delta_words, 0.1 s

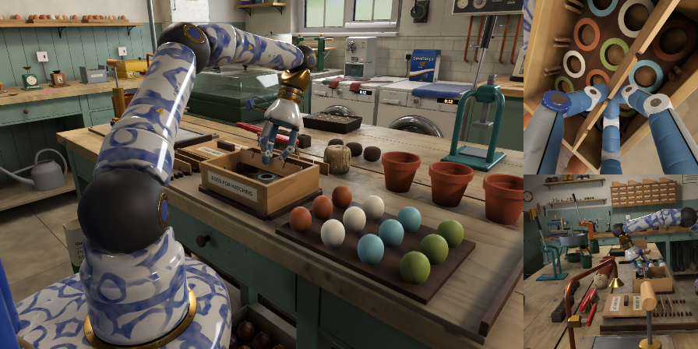R 14 300 866, -32 90 -31, 65 44 62, 0, tips 0 -11 146, 5 4 146, -6 4 145. Base. Camera 386, -1 36 93, 100 2 0

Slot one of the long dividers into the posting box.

R right 2 down 3 away 1 tipaway 0 close 1t500512494i486491490m513491491 B500500500
